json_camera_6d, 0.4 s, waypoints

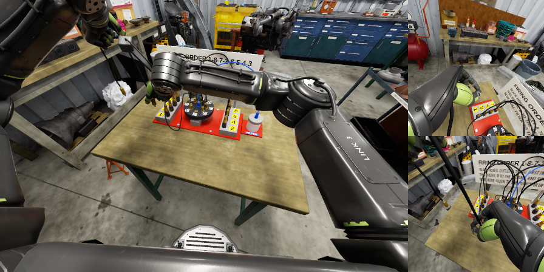R -197 -127 481, -66 45 60, 19 -68 71, 0, tips 13 41 122, 19 49 124, 7 44 65, -9 40 58, -21 40 53. L -256 -305 421, 23 -12 96, 96 19 -21, 0, tips 16 -41 121, 17 -53 122, 6 -43 70, -10 -41 62, -21 -40 56. Base. Head 3 49. Camera 569, 0 -65 -76
{"right": {"position": [-0.197, -0.127, 0.481], "rotation": [-0.727, -0.583, -0.363, 0.190, -0.679, 0.709], "gripper": 0.000, "thumb": [0.013, 0.041, 0.122], "index": [0.019, 0.049, 0.124], "middle": [0.007, 0.044, 0.065], "ring": [-0.009, 0.040, 0.058], "little": [-0.021, 0.040, 0.053]}, "left": {"position": [-0.256, -0.305, 0.421], "rotation": [0.155, -0.974, -0.163, 0.960, 0.187, -0.207], "gripper": 0.000, "thumb": [0.016, -0.041, 0.121], "index": [0.017, -0.053, 0.122], "middle": [0.006, -0.043, 0.070], "ring": [-0.010, -0.041, 0.062], "little": [-0.021, -0.040, 0.056]}, "base": [0.000, 0.000, 0.000], "head": [0.056, 0.861]}

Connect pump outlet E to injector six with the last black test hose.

{"right": {"position": [-0.203, -0.107, 0.510], "rotation": [-0.739, -0.575, -0.350, 0.193, -0.680, 0.708], "gripper": 0.000, "thumb": [0.015, 0.041, 0.124], "index": [0.017, 0.051, 0.125], "middle": [0.006, 0.044, 0.075], "ring": [-0.010, 0.040, 0.066], "little": [-0.021, 0.039, 0.060]}, "left": {"position": [-0.272, -0.279, 0.449], "rotation": [0.154, -0.973, -0.174, 0.960, 0.188, -0.206], "gripper": 0.000, "thumb": [0.016, -0.038, 0.123], "index": [0.016, -0.056, 0.124], "middle": [0.006, -0.043, 0.066], "ring": [-0.010, -0.041, 0.058], "little": [-0.020, -0.040, 0.054]}, "base": [0.000, 0.000, 0.000], "head": [0.053, 0.861]}
